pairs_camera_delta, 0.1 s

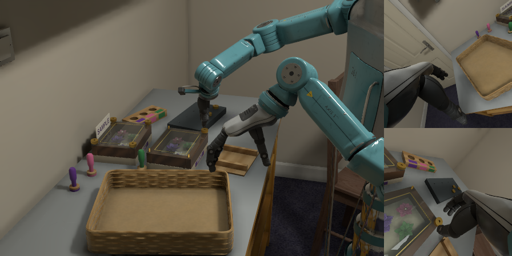R 42 -27 1612, 1 91 42, 4 -42 91, 36, tips 15 21 124, 24 72 125, 7 72 125. L 102 74 1009, 1 91 42, 100 -4 7, 96, tips 15 12 123, 21 -106 124, 4 -106 125. Base. Camera 1547, -1 -91 -42

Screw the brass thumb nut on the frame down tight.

R: position x=+0 y=+5 z=+3 grip=-1 thumb thumb_x=+0 thumb_y=+0 thumb_z=+0 index index_x=+0 index_y=+0 index_z=+0 middle middle_x=+0 middle_y=+0 middle_z=+0 | base forward=+0 left=+0 turn_left=+0.0
